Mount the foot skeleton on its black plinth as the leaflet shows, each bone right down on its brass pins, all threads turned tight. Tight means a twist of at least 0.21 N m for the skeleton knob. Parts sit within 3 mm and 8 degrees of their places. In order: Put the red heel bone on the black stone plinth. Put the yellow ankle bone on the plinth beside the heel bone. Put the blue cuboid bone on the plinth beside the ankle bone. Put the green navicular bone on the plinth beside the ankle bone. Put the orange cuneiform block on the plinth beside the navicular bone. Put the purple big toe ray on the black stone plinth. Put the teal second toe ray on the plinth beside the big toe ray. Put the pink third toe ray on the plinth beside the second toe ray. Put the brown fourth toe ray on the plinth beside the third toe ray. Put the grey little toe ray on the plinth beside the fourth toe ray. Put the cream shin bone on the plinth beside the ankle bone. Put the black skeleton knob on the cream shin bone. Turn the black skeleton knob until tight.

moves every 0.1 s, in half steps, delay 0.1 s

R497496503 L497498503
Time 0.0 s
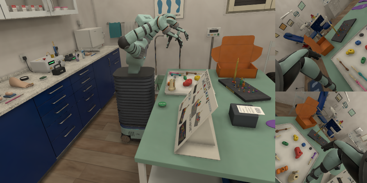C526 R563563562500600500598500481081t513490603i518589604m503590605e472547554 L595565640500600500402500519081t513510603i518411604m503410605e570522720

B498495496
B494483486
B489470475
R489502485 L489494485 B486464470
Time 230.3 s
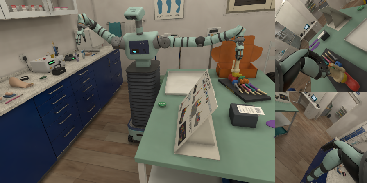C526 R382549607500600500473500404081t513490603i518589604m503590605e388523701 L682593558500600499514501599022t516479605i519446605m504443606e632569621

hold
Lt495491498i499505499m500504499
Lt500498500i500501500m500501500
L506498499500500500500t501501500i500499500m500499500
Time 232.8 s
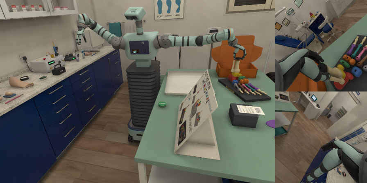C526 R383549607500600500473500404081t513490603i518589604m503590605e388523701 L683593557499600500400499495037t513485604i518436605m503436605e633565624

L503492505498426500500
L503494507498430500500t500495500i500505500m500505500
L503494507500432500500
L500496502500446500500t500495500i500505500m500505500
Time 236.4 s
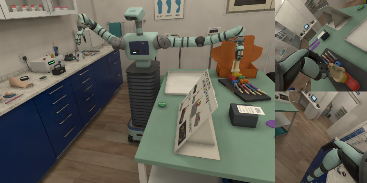C526 R382549607500600500473500404081t513490603i518589604m503590605e388523701 L682593558501600500514500599026t517481604i518444605m504442605e632569621

Lt499501500i500498500m500497500
Lt499503500i500497500m500495500
Lt499503500i500497500m500497500
Lm500498500
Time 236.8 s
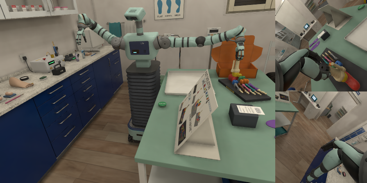C526 R383549607500600500473500404081t513490603i518589604m503590605e388523701 L683593558501600500514500599031t516484604i518442605m504438605e632569621

Lt498501500i500498500
Lt498500500i500497500
Lt498500500
Li500498500
L500496502500478500500
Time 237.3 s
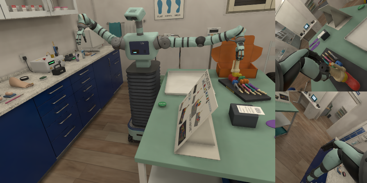C526 R383549607500600500473500404081t513490603i518589604m503590605e388523701 L683593558501600500514500599035t514485604i518438605m504437605e632569621

L498496502500450502500t499500500i500499500
L499496504498430502500
L500496502498416500500
L498496500498408500500
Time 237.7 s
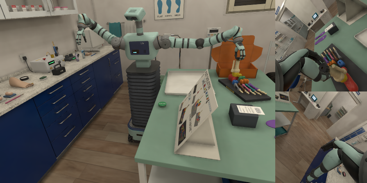C526 R383548607500600500473500404081t513490603i518589604m503590605e388523701 L683593558500600500481500598036t513485604i518437605m504437605e634575630

L498496500498408502500
L498496500498408502500
L500496500500408502500
L500496500500408502500
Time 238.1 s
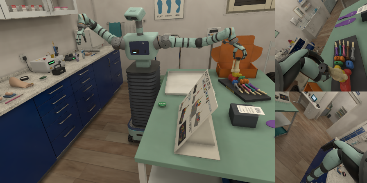C526 R383549607500600500473500404081t513490603i518589604m503590605e388523701 L683593558500600500417500555036t513485604i518437605m504437605e635571634

L500496500498408500500t500498500i500501500m500501500
L500496500498416500500t500495500i500504500m500505500
L500494502500430500500t500495500
L501490504500456500500t500495500i500504500m500505500
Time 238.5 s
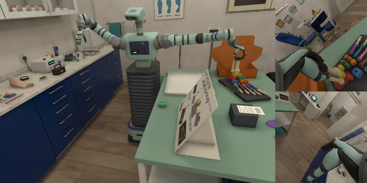C526 R383549607500600500473500404081t513490603i518589604m503590605e388523701 L683594557500600499400500499033t513484605i518438605m504439605e633562627

Lt500496500i500504500m500500499
Lt500499500i500504500m500500499
Lt500501500i500504500
L498498502500522500500t500499499i500500501
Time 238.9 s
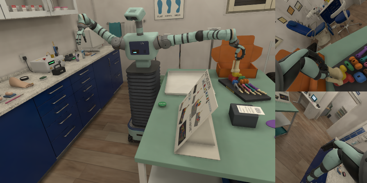C526 R383548607500600500473500404081t513490603i518589604m503590605e388523701 L683593557500600500402500480026t513480605i518443605m504440605e631556622

L496498501500550500500t500493499i500502500m500501500
L497496503500572500500t500488497i499506498m500503499
L499496506498586500500t501485496i499510497m500505499
L499496506498592498500t500487496
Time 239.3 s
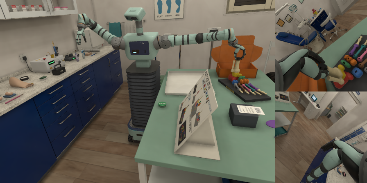C526 R383549607500600500473500404081t513490603i518589604m503590605e388523701 L683593557500600500401500513023t514478604i518444605m503439605e634564629

L501496506500594498500t498487497m500506499
L503496507500594500500i500506498
L503496507500592500500t495487496m500503499
L503498507500594500500
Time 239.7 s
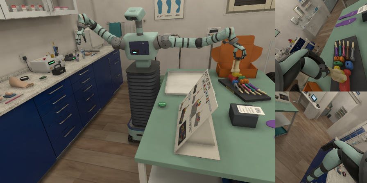C526 R382549607500600500473500404081t513490603i518589604m503590605e388523701 L682593557500600500440500580020t518477604i517446605m503443605e635576635

L505498507498594500500
L505496505498584500500t493487496
L506498501500570498500
L508498502498544500500t491487496
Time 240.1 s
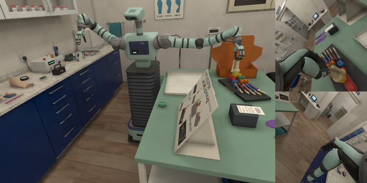C526 R382549607500600500473500404081t513490603i518589604m503590605e388523701 L682593558500600500501500600020t518477604i518446605m503442605e633571624

L506496501498518500500
hold
Lt490486495
L504500501
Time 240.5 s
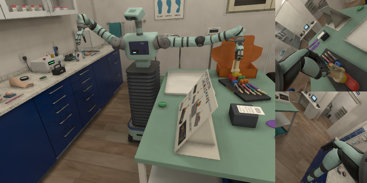C526 R382549607500600500473500404081t513490603i518589604m503590605e388523701 L682593558500600499515501599020t518477604i518446605m503442604e632568622

L504500501
hold
hold
Lt494487496i500505499m501504499
